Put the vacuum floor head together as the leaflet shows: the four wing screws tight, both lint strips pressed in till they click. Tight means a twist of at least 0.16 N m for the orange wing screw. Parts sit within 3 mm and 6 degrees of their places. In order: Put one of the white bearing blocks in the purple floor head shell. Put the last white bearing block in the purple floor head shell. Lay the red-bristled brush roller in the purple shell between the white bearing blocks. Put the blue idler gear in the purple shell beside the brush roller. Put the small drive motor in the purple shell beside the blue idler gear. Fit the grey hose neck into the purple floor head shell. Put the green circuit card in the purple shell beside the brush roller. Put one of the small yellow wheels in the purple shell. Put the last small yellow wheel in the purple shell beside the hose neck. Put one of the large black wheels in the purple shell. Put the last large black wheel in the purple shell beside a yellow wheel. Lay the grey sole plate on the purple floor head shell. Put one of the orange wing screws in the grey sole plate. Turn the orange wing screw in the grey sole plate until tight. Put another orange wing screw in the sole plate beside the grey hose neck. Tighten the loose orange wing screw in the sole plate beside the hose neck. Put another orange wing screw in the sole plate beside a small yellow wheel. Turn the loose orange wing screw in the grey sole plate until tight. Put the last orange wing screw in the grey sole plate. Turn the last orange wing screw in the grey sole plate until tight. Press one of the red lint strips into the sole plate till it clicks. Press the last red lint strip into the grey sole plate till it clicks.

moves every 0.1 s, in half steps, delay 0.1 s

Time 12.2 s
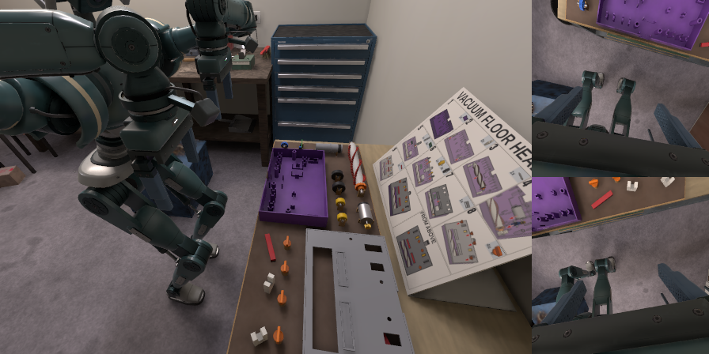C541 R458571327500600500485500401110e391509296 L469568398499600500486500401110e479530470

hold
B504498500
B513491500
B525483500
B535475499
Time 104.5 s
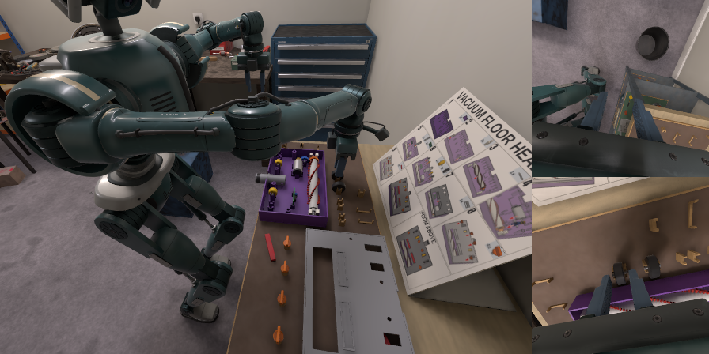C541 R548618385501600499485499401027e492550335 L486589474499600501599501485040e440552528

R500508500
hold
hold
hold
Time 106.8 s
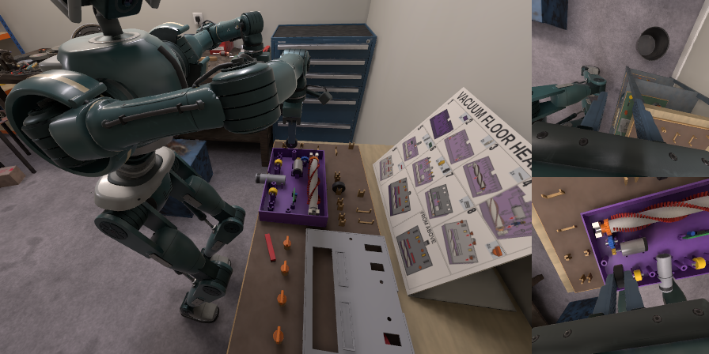C541 R512601404501600499485499401013e490535332 L486589474499600501599501486040e440552528

R465518521
R481522510
R491530504
R498536502
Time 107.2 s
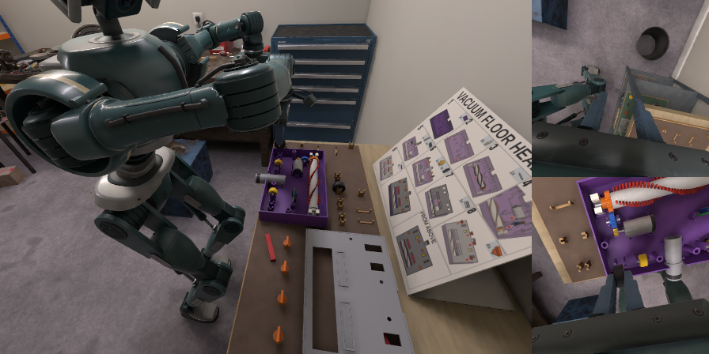C541 R505606408500600500485500401013e491537335 L486589474499600501599501485040e440552528

R500532500
R502522498
hold
R500502500
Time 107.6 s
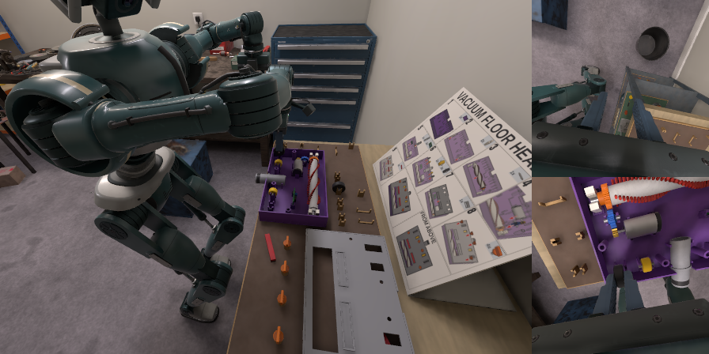C541 R505611408500600500485500401013e491540336 L486589474499600501599501485040e440552528

hold
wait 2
R502502500
R500506498
R500508498500502500500
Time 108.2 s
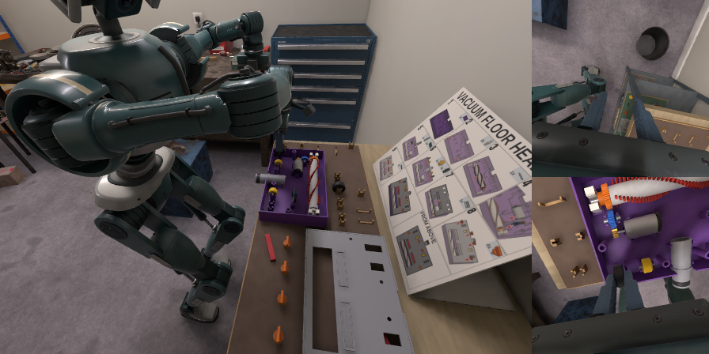C541 R505611408500600500485500401013e491540335 L486589474499600501599501485040e440552528

R500508500
R500506500
R500508500
R500510500
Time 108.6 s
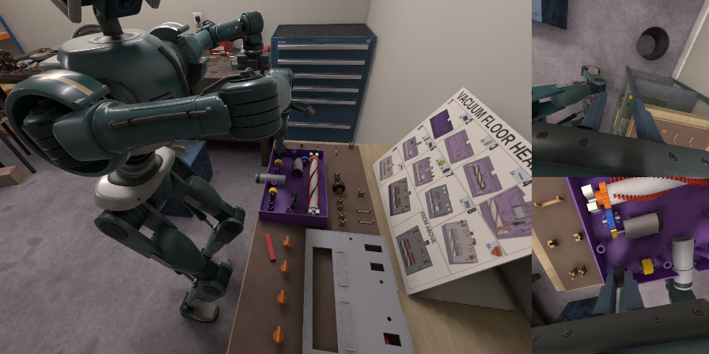C541 R505613408500600500484500401013e491541336 L486589474499600501599501485040e440552528

R500512500
R500512500
R500512500
R500510500
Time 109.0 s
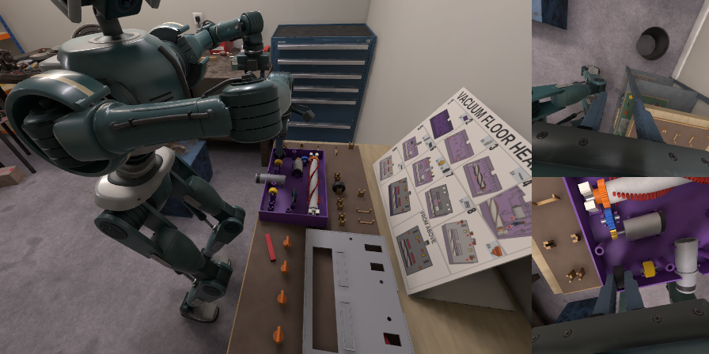C541 R505616408500600500484500401013e492542336 L486589474499600501599501485040e440552528

R500508500
hold
R500500500
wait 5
R500500500500500500514
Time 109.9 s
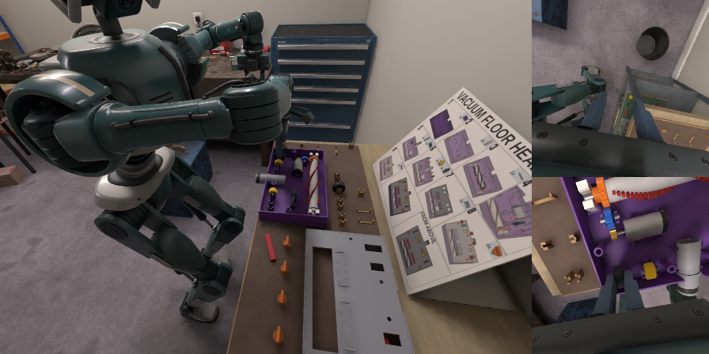C541 R505616408500600500484500401013e492543336 L486589474499600501599501485040e440552528

R500500500500500500507
hold
R500496500
R500490500
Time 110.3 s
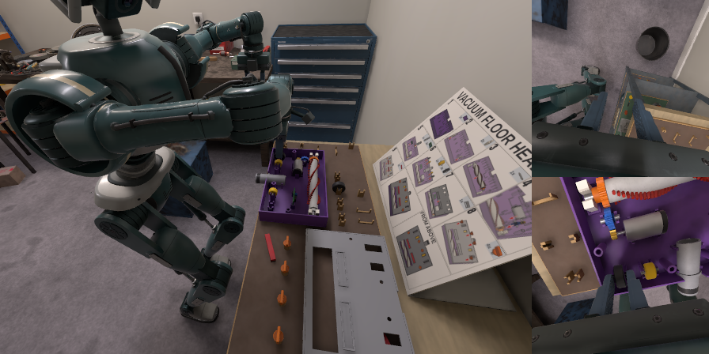C541 R505616408500600500484500401020e492543336 L486589474499600501599501485040e440552528

R500480500
R500474500
R510472492
R523474478500500500507
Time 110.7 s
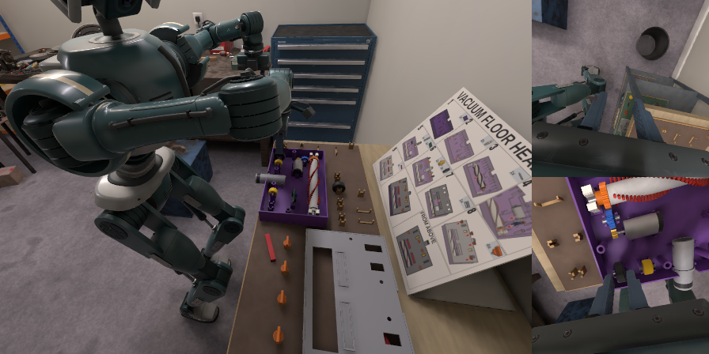C541 R506611407500600500484500401020e491540335 L486589474499600501599501485040e440552528

R543476460500500500500
R561482446
R574488434
R583492426
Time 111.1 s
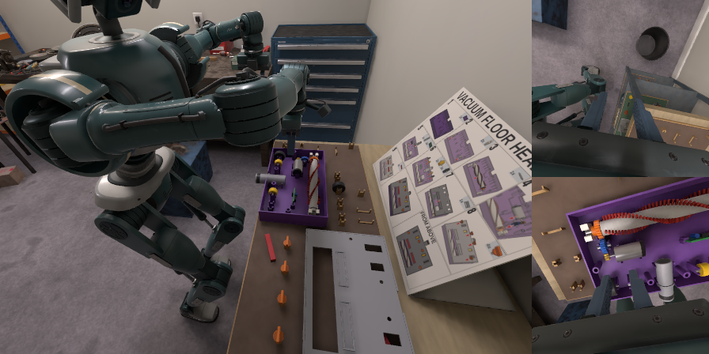C541 R516607398500600500484500401027e491539330 L486589474499600501599501485040e440552528

R589496419
R589502417
R584506424
R571510436498498498500
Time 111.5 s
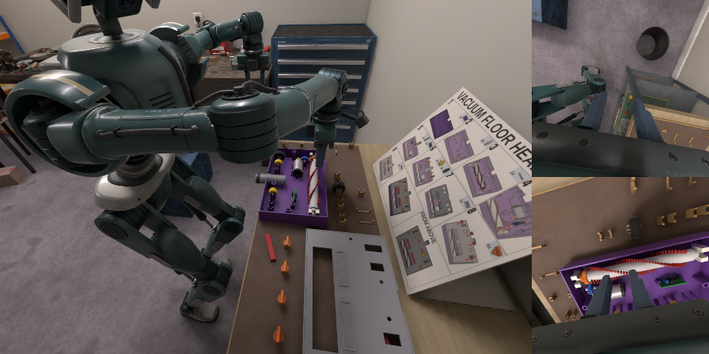C541 R534607382500600500484500401027e490541322 L486589474499600501599501485040e440552528

R556516451
R538522465
R523518480
R510508492
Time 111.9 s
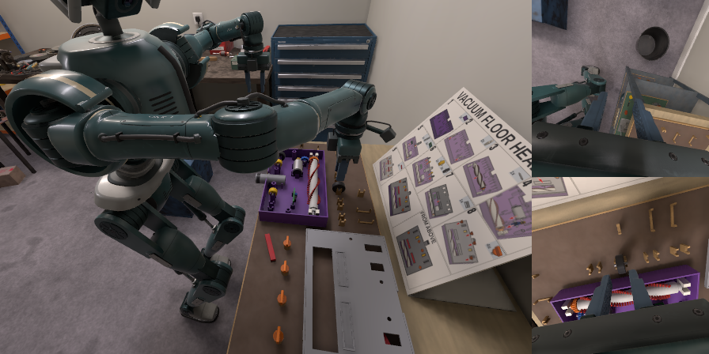C541 R545611372501600499485499401027e490545322 L486589474499600501599501485040e440552528

R502500500500500500500
hold
hold
R500508500
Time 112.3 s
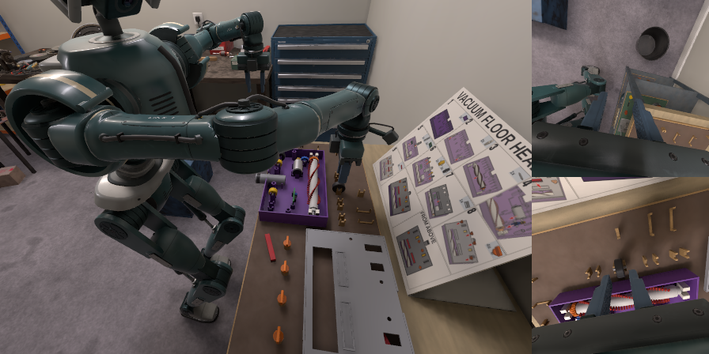C541 R546611372501600499485499401027e490545322 L486589474499600501599501485040e440552528

R500522500
R500532500
R500532500
R500524500
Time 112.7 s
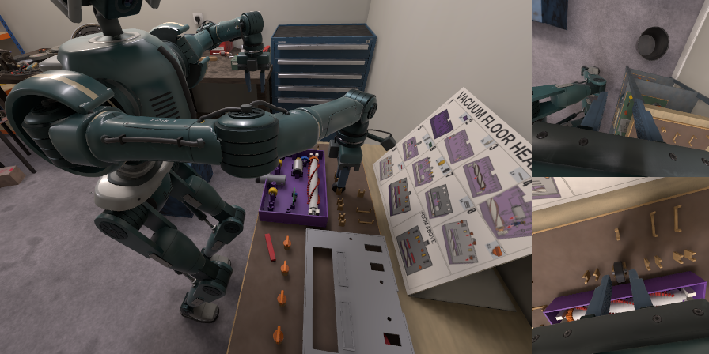C541 R546616372501600499485499401027e490548322 L486589474499600501599501485040e440552528

R500516500500500500482
R500510500
hold
R500502500
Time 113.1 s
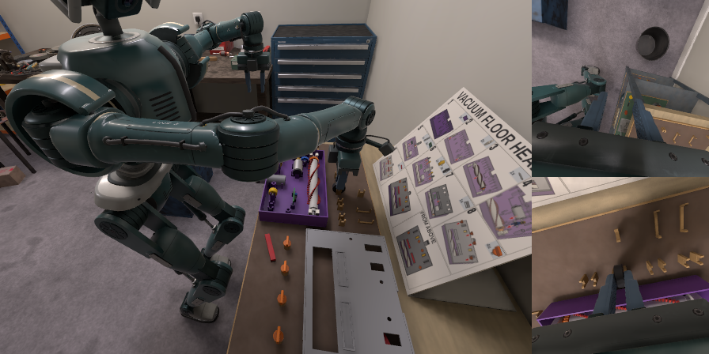C541 R546619372501600499485499401013e490549322 L486589474499600501599501485040e440552528

hold
R500502500500500500496
R500502500500500500504
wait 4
R500492500
R500478500
R500460500
R500450500
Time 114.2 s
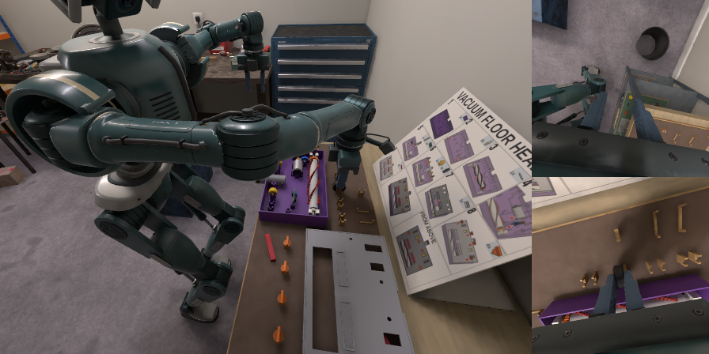C541 R546616372501600499485499401013e490547322 L486589474499600501599501485040e440552528

R500446500
R496448499
R479458491e492470478
R456472484e485470456
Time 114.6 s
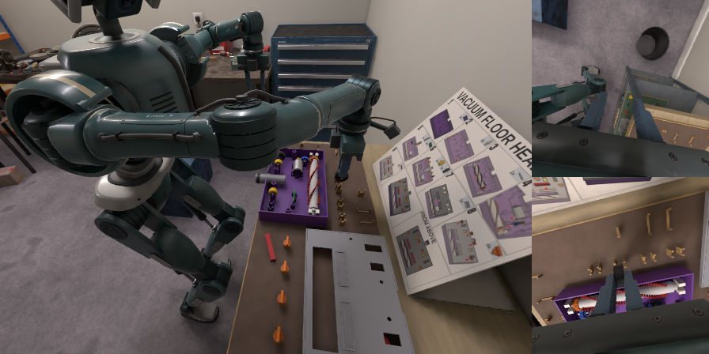C541 R545605371501600499485499401013e489541320 L486589474499600501599501485040e440552528

R430480475
R405484467
R388490461
R378494457
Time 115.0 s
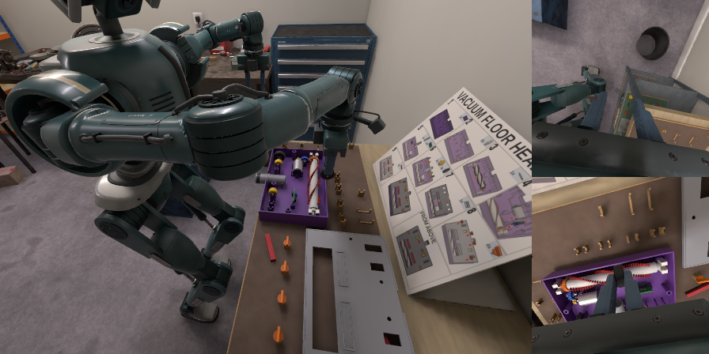C541 R532601367501600499485499401013e485537308 L486589474499600501599501485040e440552528

R384500459
R393504463e452486437
R414510471e463492455
R435512478
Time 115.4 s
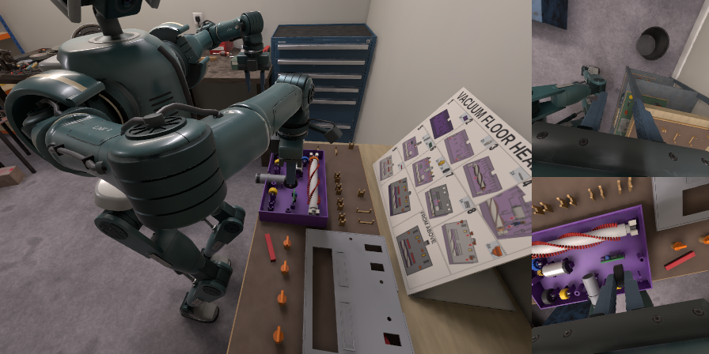C541 R505601357501600500485500401013e472534289 L486589474499600501599501485040e440552528

R458518485
R477524491
R491532496
R498534500
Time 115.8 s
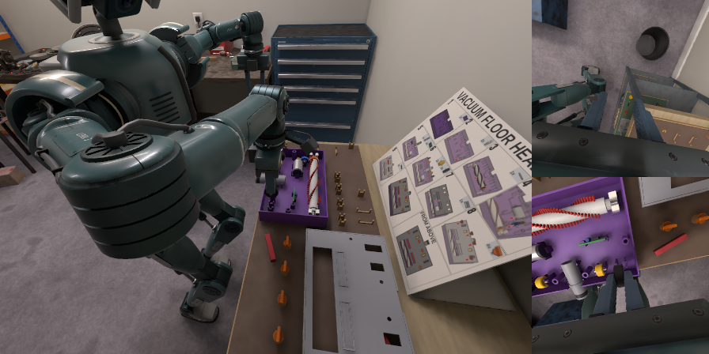C541 R497604355500600500485500401013e470536286 L486589474499600501599501486040e440552528

R502530500
R502520500
R500510500
hold
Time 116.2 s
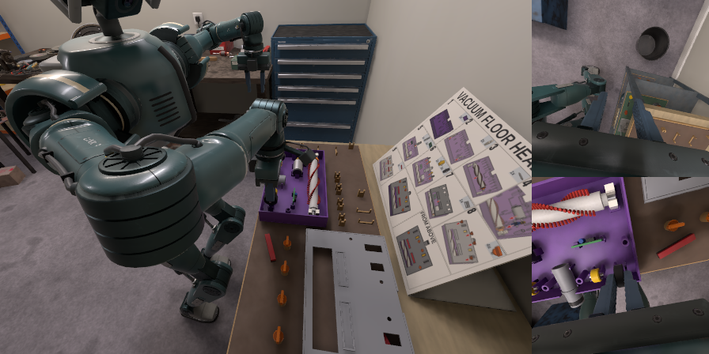C541 R497610355500600500485500401013e471539286 L486589474499600501599501485040e440552528

hold
hold
R500502500
R500504500
R500506498498502500500
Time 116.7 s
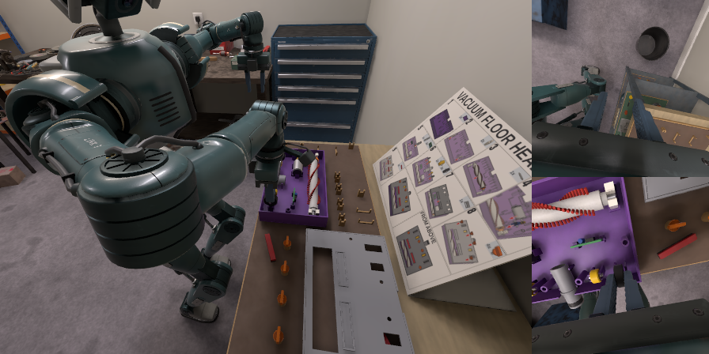C541 R497611355500600500485500401013e471539286 L486589474499600501599501485040e440552528

R500506498
R500508500500500500500
R500508500
R500508500
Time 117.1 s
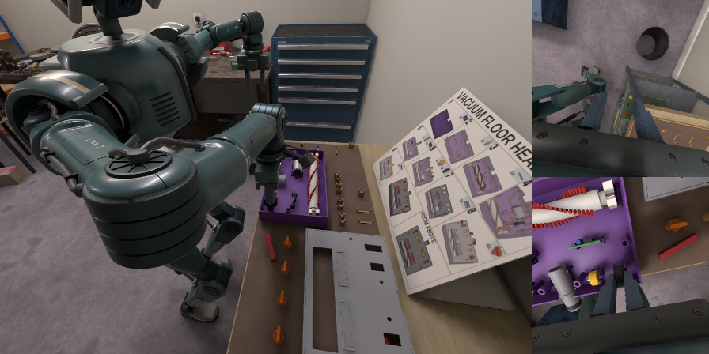C541 R497613355500600499484499401013e471540286 L486589474499600501599501485040e440552528

R500510500
R500512500
R500512500
R500510500
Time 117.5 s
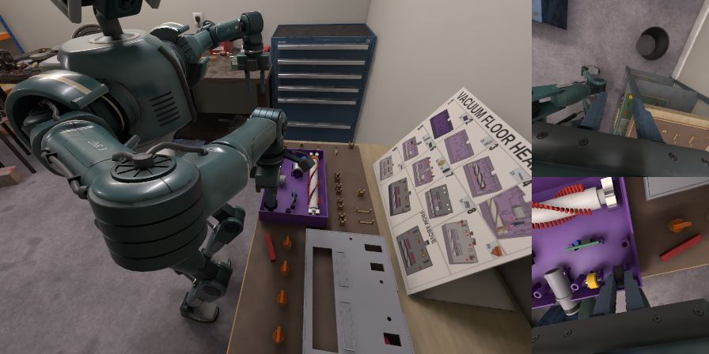C541 R497615354500600499484499401013e472541286 L486589474499600501599501485040e440552528

R500508500
R500506500
hold
R500500500
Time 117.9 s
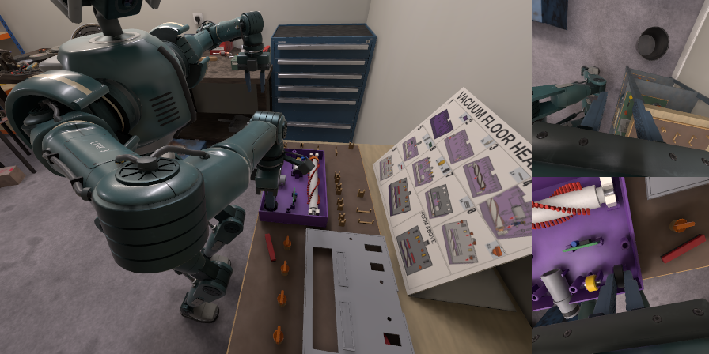C541 R497616354500600499484499401013e472542286 L486589474499600501599501485040e440552528

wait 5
R500500500500500500514
R500500500500500500507
hold
R500494500
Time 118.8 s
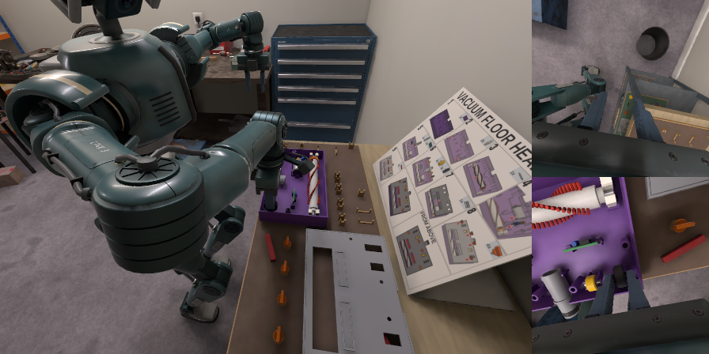C541 R497616354500600499484499401020e472542286 L486589474499600501599501485040e440552528

R500488500
R500480500
R500476500
R504474489500510500500
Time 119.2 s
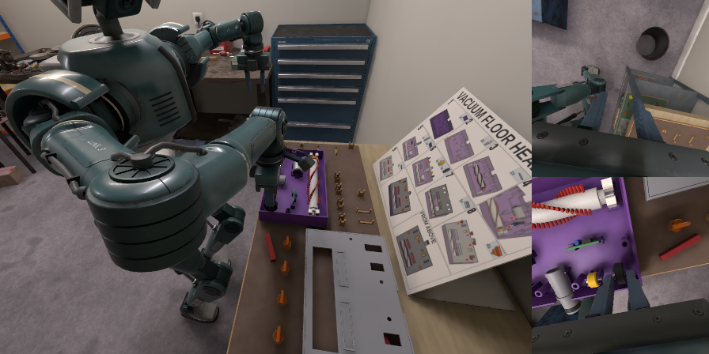C541 R497612354500600499484499401020e471540286 L486589474499600501599501485040e440552528

R507478475500522500510
R513482458500536500500
R518486443500546500500
R523488429500558500500
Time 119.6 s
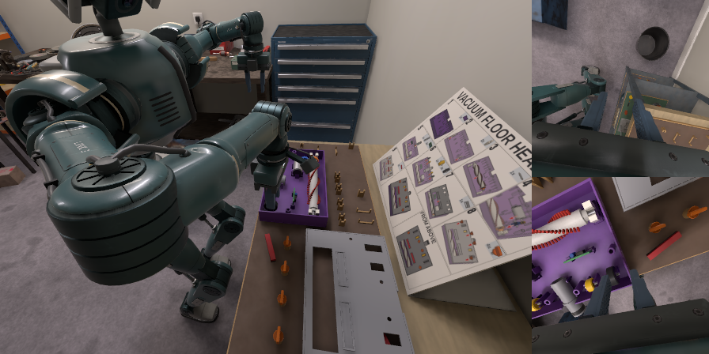C541 R499608346500600499461499408030e466539281 L486589474499600501599501485040e440552528

R525490422500564500500
R524492419500566500500e456498468
R524496419500568500500e459496473
R526498418500570500500
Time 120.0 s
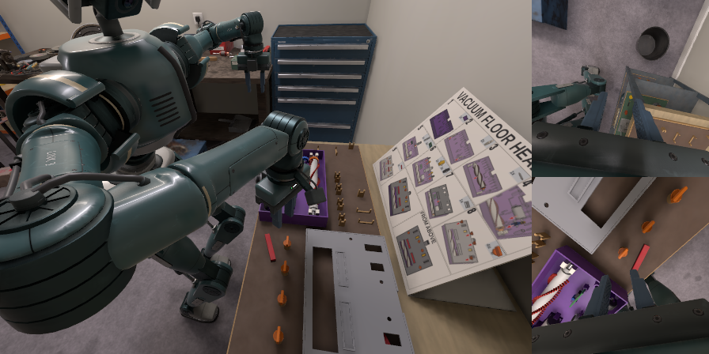C541 R505607330500600500423500437030e456539273 L486589474499600501599501485040e440552528

R526500418500568500500
R526504420498566500500
R526508420498568500500
R524510427500562500500
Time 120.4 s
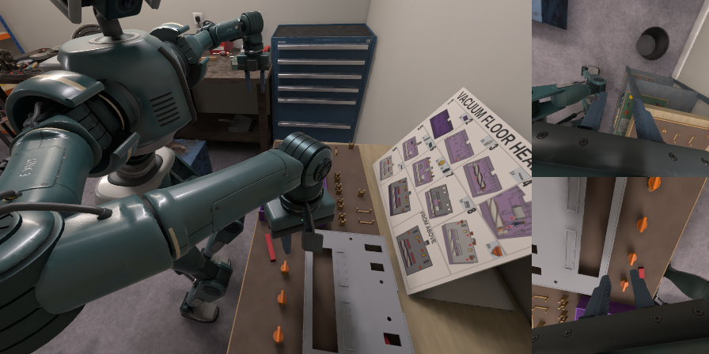C541 R510607312500600499402500483030e450541269 L486589474499600501599501485040e440552528

R519510439500552500500
R516512452498538500500
R511516468498526500500
R506514483500514498500
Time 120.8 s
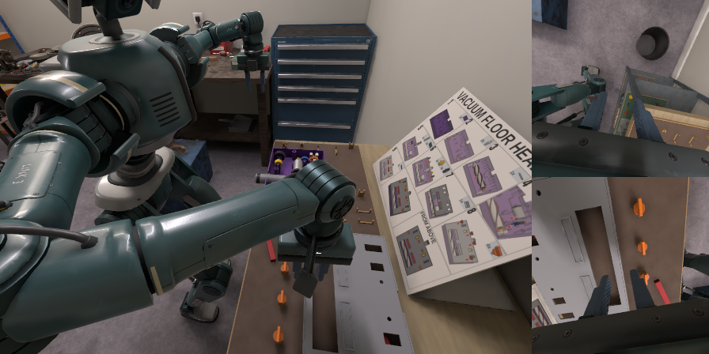C541 R514610302499600499401500513030e448542268 L486589474499600501599501485040e440552528

hold
hold
hold
R500514500
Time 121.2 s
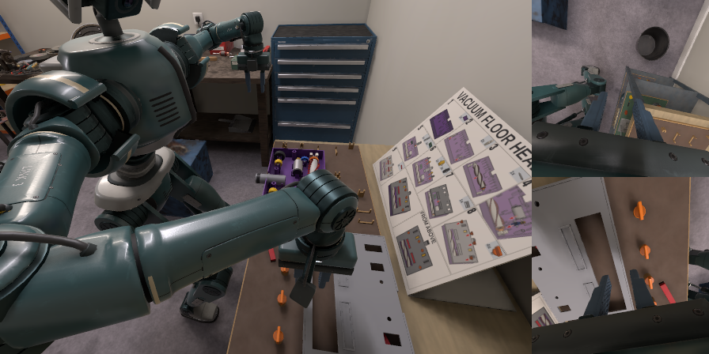C541 R514611301500600500401500515030e447543268 L486589474499600501599501485040e440552528

R500530502
R500540502e509506504
R500538500
R502528500
